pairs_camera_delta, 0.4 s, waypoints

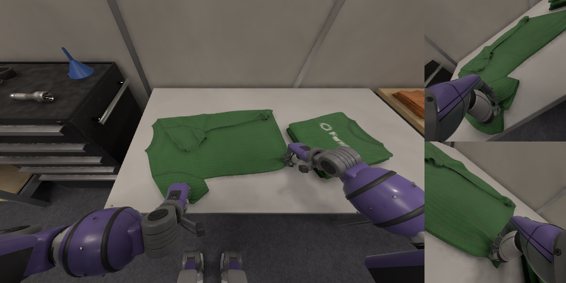R 322 85 609, 0 58 81, -10 -81 58, 0, tips 15 38 126, 20 51 126, 4 52 126, -12 47 122. L -96 215 516, 0 58 81, 3 81 -58, 0, tips 17 -46 120, 23 -58 125, 4 -53 123, -13 -53 122. Base. Head 0 54. Camera 1359, 0 -59 -81

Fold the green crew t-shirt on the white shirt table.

R: position x=+0 y=+4 z=+3 rotation rx=+0.6 ry=+0.1 rz=+0.0 thumb thumb_x=+5 thumb_y=+38 thumb_z=-20 index index_x=-1 index_y=-23 index_z=-11 middle middle_x=+1 middle_y=-10 middle_z=-6 | L: position x=+0 y=+2 z=+2 rotation rx=-0.4 ry=+0.0 rz=+0.3 thumb thumb_x=+2 thumb_y=-21 thumb_z=-11 index index_x=-3 index_y=+19 index_z=-8 middle middle_x=+1 middle_y=+5 middle_z=-2 ring ring_x=+0 ring_y=+2 ring_z=+0 | base forward=+0 left=+0 turn_left=+0.0
